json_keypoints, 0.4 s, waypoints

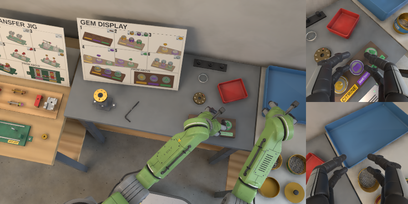R 598 -389 105, 50 -29 -82, -50 -86 0, 50, tips 18 -33 147, 18 33 147, -18 33 147, -18 -33 147. L 538 -152 54, 43 -37 -82, -64 -76 0, 32, tips 18 24 147, 18 -24 147, -18 -26 147, -18 26 147. Base. Camera 176 41 1301, 30 6 -95, 20 -98 0
{"right": {"points": [538.7, -354.5, 203.3, 615.9, -358.6, 105.1, 580.8, -419.1, 105.0], "thumb": [18.3, -32.8, 146.8], "index": [18.4, 33.2, 146.5], "middle": [-18.4, 33.1, 146.7], "ring": [-18.4, -32.9, 146.7]}, "left": {"points": [486.2, -108.0, 152.8, 521.4, -172.0, 54.1, 555.0, -132.2, 54.0], "thumb": [18.4, 23.8, 146.7], "index": [18.4, -24.3, 146.7], "middle": [-18.4, -25.9, 146.7], "ring": [-18.4, 25.8, 146.8]}, "base": [0.0, 0.0, 0.000]}

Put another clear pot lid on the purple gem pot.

{"right": {"points": [537.5, -353.9, 202.9, 615.5, -358.1, 105.4, 580.8, -418.8, 105.3], "thumb": [18.3, -33.1, 146.7], "index": [18.4, 33.3, 146.5], "middle": [-18.4, 33.2, 146.6], "ring": [-18.4, -33.0, 146.7]}, "left": {"points": [487.1, -108.2, 151.4, 516.2, -178.0, 52.2, 560.2, -126.2, 52.0], "thumb": [18.4, 31.8, 146.7], "index": [18.4, -32.3, 146.7], "middle": [-18.4, -25.6, 144.3], "ring": [-18.4, 25.5, 144.5]}, "base": [0.3, 0.0, 0.000]}
